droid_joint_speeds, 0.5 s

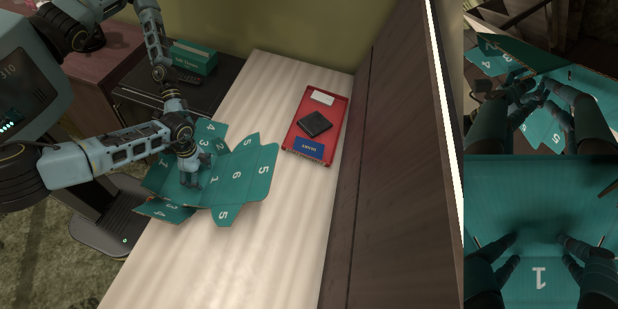R joints 94 -14 -116 55 98 -66 -25, 515 113 880, 20 1 -98, -8 100 -1, 55, tips 18 -42 130, 19 29 129, -19 41 131, -19 -40 131. L joints -28 100 -9 133 -56 -3 89, 425 192 923, 58 -63 -51, 18 71 -68, 11, tips 19 13 131, 19 -15 132, -19 -13 131, -19 13 131. Torso joints 694. Base. Camera 711 -170 1534, -17 51 -84, 93 37 4

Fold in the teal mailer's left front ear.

[0.00, 0.00, 0.00, -0.01, 0.00, 0.00, 0.00, 0.42, 0.000, 0.000, 0.000, 0.000, 0.000, 0.000, 0.000, 0.000, 0.000, 0.000, 0.000, 0.000, 1.38, -0.18, -1.24, -0.06, 0.04, 0.30, -0.12, 0.90, 0.000, 0.000, 0.000, 0.000, 0.002, -0.001, 0.000, 0.000, 0.000, 0.000, 0.000, 0.000, 0.001, 0.000, 0.000, 0.000]
